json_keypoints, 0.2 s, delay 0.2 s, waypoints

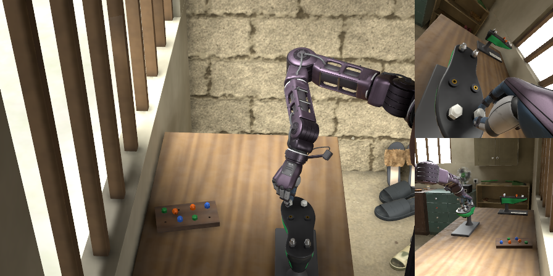R 448 -192 166, -1 1 -100, 93 36 0, 3, tips 12 29 104, 14 51 106, 6 38 53, -8 35 47, -18 34 43. Base. Camera 1427 904 1451, -44 -68 -59, -83 56 -3
{"arm": {"points": [448.9, -193.5, 286.1, 437.2, -196.3, 166.2, 458.6, -188.1, 166.1], "thumb": [11.6, 28.9, 104.2], "index": [14.3, 51.3, 105.6], "middle": [5.7, 37.6, 53.1], "ring": [-8.1, 34.9, 47.4], "little": [-18.0, 34.2, 43.3]}, "base": [0.0, 0.0, 0.000]}

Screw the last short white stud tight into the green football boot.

{"arm": {"points": [447.6, -189.4, 285.6, 438.3, -184.1, 165.6, 456.0, -193.4, 165.5], "thumb": [18.4, 51.0, 95.0], "index": [17.0, 29.3, 96.2], "middle": [5.7, 38.3, 52.3], "ring": [-8.0, 34.8, 47.3], "little": [-17.9, 34.9, 42.5]}, "base": [0.0, 0.1, 0.000]}
